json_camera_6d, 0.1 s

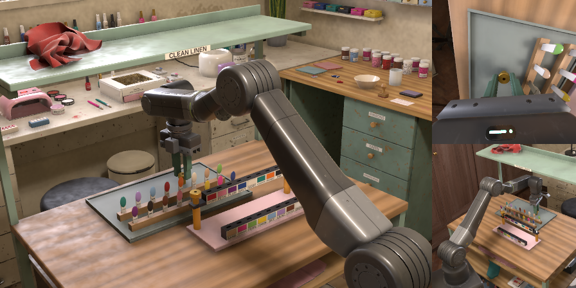R -92 80 1511, 3 92 39, 78 22 -58, 26. Base. Camera 706, -3 -92 -39
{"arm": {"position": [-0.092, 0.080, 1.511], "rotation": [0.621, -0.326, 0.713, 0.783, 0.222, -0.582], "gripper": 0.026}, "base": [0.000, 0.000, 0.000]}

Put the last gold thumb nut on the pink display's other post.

{"arm": {"position": [-0.090, 0.057, 1.501], "rotation": [0.615, -0.327, 0.718, 0.788, 0.223, -0.573], "gripper": 0.018}, "base": [0.000, 0.000, 0.000]}
